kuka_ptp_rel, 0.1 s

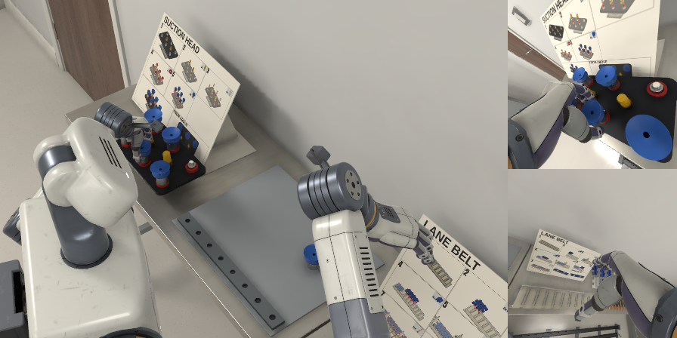R joints 100 34 -58 110 -106 112 -113, 499 -117 519, 0 0 -100, 100 0 0, 96, tips 15 -12 123, 21 106 124, 4 106 125, -13 107 122, -28 104 102. L joints -34 28 62 105 30 -71 24, 195 704 104, 1 0 -100, -41 -91 0, 50, tips 14 -14 125, 24 -79 125, 6 -79 125, -9 -40 59, -21 -40 53. Torso joints 841. Base. Camera 122 -775 1445, 18 69 -70, 96 -28 -3

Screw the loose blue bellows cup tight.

L: PTP_REL {A1 4.49, A2 0.15, A3 -2.11, A4 -0.59, A5 -8.24, A6 -6.89, A7 9.42}
L: GRIP(49.8)
L: SET_little({little_x 0.2, little_y 0.1, little_z 1.9})
